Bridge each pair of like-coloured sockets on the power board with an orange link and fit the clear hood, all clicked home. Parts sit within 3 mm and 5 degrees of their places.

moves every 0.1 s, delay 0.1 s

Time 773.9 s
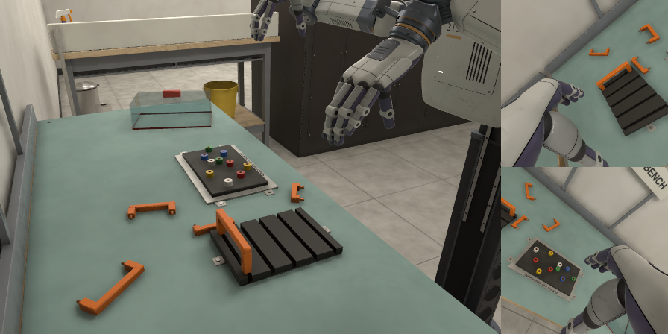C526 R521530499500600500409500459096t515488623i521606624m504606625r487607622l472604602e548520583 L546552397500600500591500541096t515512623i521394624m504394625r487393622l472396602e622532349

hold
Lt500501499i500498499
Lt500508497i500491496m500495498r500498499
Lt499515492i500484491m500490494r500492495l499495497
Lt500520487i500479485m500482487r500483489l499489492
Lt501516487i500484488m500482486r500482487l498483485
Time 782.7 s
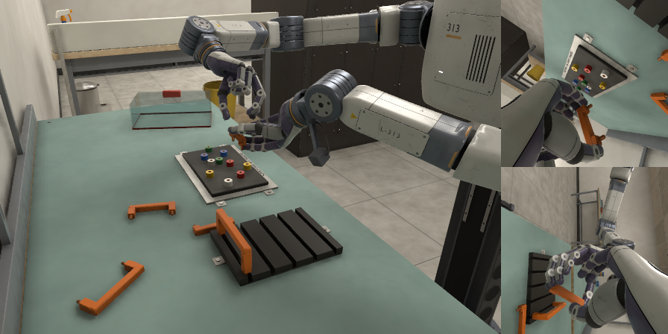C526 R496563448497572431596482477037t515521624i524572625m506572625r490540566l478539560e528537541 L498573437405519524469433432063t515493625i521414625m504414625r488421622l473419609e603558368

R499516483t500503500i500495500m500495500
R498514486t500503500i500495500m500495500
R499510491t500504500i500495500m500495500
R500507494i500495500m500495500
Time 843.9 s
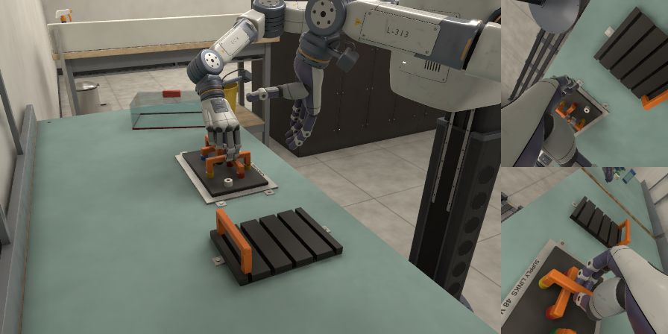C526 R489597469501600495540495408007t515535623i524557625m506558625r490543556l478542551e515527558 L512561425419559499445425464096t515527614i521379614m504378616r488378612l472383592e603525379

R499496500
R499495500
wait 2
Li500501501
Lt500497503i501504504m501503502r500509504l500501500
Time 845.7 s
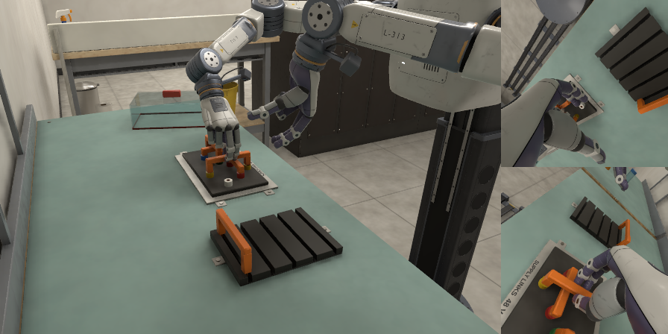C526 R488596469502600496540496408012t515533624i525560626m506560626r490543556l478542551e515526558 L510562423421560487452427451074t515497627i524409626m506407625r490460566l479461560e603525379

R501479501t500482500i499518499m500518499r500498506l501497503 L489512488512454499500t500497498i500510500m500512500e495501503
R501474501t500486501i499514500m500513500r500499504l500499504 L489511487514453500500t500491500i500504500m500506500e495502503
R500476500t500493501r500497504l500499503 L489512487515453501500t500489500i500505500m500505500e494504504
R500485500m500501501r500499505l500501504e501490500 L488511485516453501500t500499500i500501500m500501500
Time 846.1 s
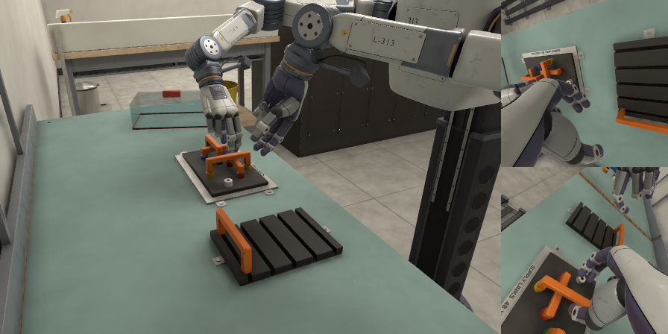C526 R489588469501600496540496408044t515517624i524576625m506576625r490541560l478540554e515522560 L507567417440566455491439421056t515491625i524420626m506420625r490460566l479461560e600526381

R500493500l501499504 L487512484517452502500t500494499i500506499m500506499r500500499l500500499
Rr500501503l501499504 L487510483518453503500t500497500i500502500m500502500r500499500
Rr500500502 L488512483518453503500t500495500r500500501
R500500500r500500501 L488511482519454504500t500493500i500503500m500503500r500500499
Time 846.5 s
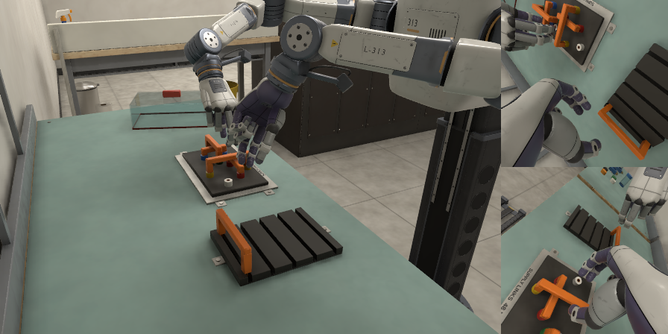C526 R489585469502600496540496408045t515517624i524577625m506577626r490540565l479539559e516519560 L503572410472577443545458421046t515485624i524424625m506424625r490460566l479461559e598528382

L488511482519454505500t501483497i499508499m500508498r500500497l500499498
L489512481519454506500t500501500i500499500m500499500r500500501l500500501
L489511481519455507500t500505500r500500501l500500501
L490512480520454508500
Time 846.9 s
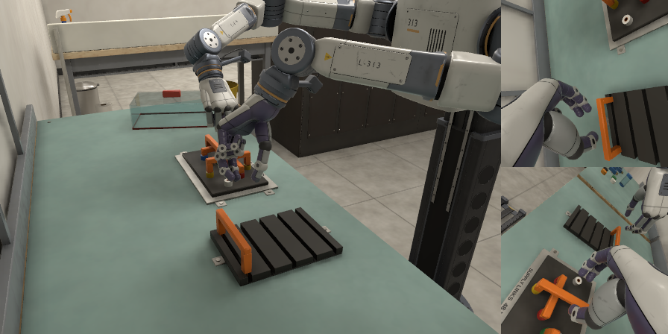C526 R488585469502600496540496408045t515517624i524577625m506577626r490540566l479539559e516519560 L499577403499590456587479455036t515477624i523427625m506426625r490460565l479461559e596533383

L490511480521455509500e502509499
L491512480520456509500
L492511480519457509500
L494510484516463508500
